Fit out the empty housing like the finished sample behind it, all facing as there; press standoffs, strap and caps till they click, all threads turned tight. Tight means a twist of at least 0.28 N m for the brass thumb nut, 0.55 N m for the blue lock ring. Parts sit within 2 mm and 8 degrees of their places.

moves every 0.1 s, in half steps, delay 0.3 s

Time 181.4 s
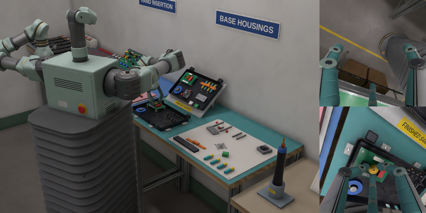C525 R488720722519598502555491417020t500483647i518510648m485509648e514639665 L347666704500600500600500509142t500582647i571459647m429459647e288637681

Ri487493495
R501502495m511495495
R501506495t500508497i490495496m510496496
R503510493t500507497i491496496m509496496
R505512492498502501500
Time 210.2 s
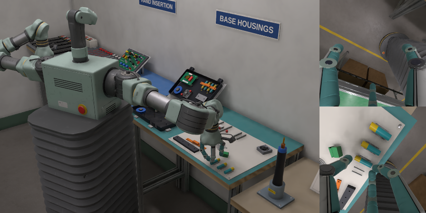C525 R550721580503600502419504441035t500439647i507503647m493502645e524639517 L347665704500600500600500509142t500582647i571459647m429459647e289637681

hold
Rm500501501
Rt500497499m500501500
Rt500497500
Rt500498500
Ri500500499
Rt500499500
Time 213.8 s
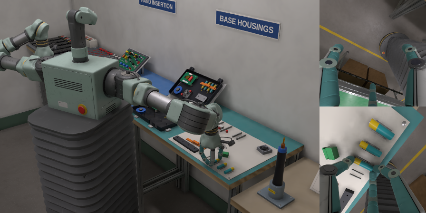C525 R550724580503600502419504441033t500444648i507505647m493505647e524639518 L347665704500600500600500509142t500582647i571459647m429459647e289637681

R480452580497440499500e553496550
R472470605496426500500
R472486617497418499500
R470496616498414501500
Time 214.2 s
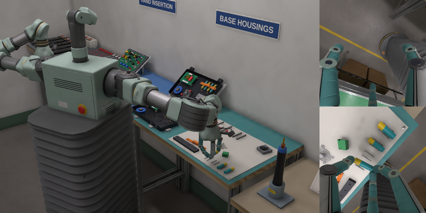C525 R548714586503600502432504426033t500444648i507505647m493505647e529636521 L347665704500600500600500509142t500582647i571459647m429459647e289637681

R470498614498412501500
R470498609498410501500
R471498606498408501500
R473498603498408501500
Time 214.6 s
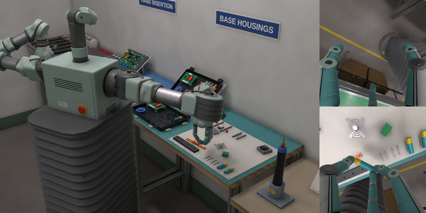C525 R543712607502600501479502402033t500444648i507505647m493505647e544638540 L348666704500600500600500509142t500582647i571459647m429459647e289637681

R473496603498408501500e540508621
R475496602500410500500
R474496600500410500500
R474498600500408500500
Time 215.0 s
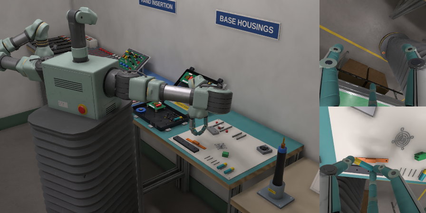C525 R538712627500600500538500407033t500444648i507505647m493505647e553641562 L347666704500600500600500509142t500582647i571459647m429459647e288637681

R472498601498408501500
R472498605499408503500
R472498608501408502500
R471498611501408502500
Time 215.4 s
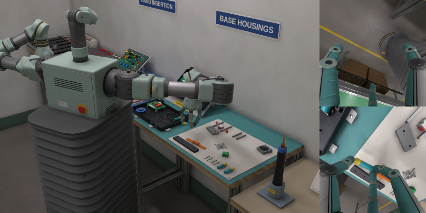C525 R533712647500600500583500444033t500444648i507505647m493505647e557641584 L347666704500600500600500509142t500582647i571459647m429459647e288637681

R470496614501410502500
R470498616502414503500
R471502615502420503500
R475516599501432502500
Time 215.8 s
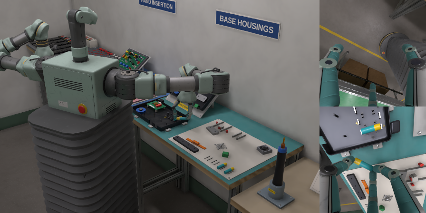C525 R528712668499600499600501500033t500444648i507505647m493505647e555640607 L347666704500600500600500509142t500582647i571459647m429459647e288637681

R479530578503446501500
R487538545503466501500
R494536517503480501500
R501522502
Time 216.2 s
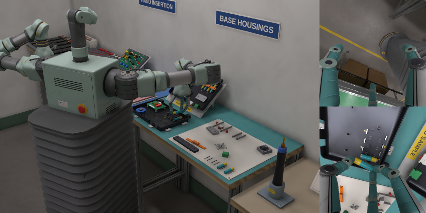C525 R522714688498600498588503547033t500444648i507505647m493505647e548640627 L347666704500600500600500509142t500582647i571459647m429459647e288637681

hold
R501498497500500500500
hold
hold
